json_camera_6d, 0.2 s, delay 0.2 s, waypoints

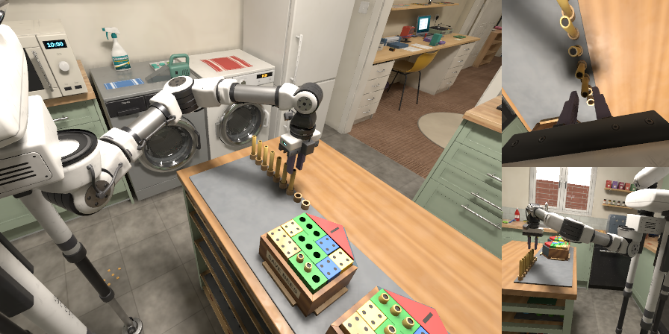R 134 1 779, -4 78 63, 84 -32 44, 26. Base. Camera 606, 4 -77 -63
{"arm": {"position": [0.134, 0.001, 0.779], "rotation": [-0.540, -0.547, 0.640, 0.841, -0.315, 0.441], "gripper": 0.026}, "base": [0.000, 0.000, 0.000]}

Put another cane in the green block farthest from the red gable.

{"arm": {"position": [0.134, 0.009, 0.785], "rotation": [-0.530, -0.548, 0.647, 0.847, -0.309, 0.432], "gripper": 0.026}, "base": [0.000, 0.000, 0.000]}
